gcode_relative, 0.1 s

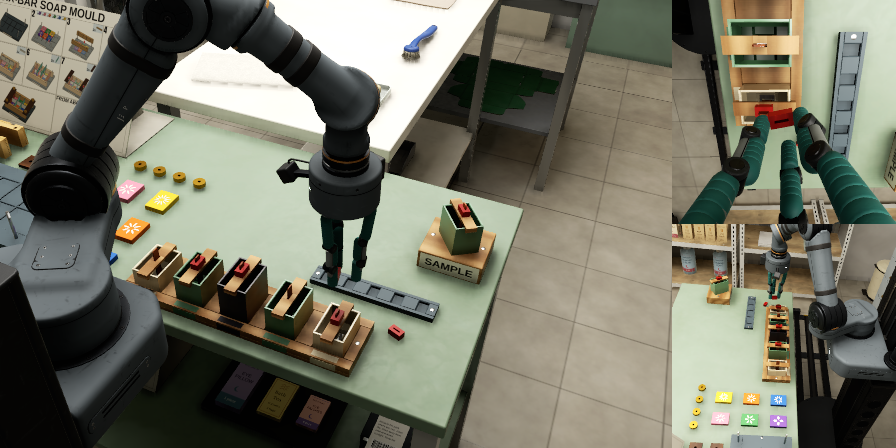R 370 -240 140, 1 -1 -100, 73 68 0, 28. Base. Camera -326 -527 847, 71 31 -63, 42 -91 3

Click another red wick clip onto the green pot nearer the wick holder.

G91 G1 X-7.0 Y17.7 Z-3.1 A0.0 B0.0 C-3.0 S0.0
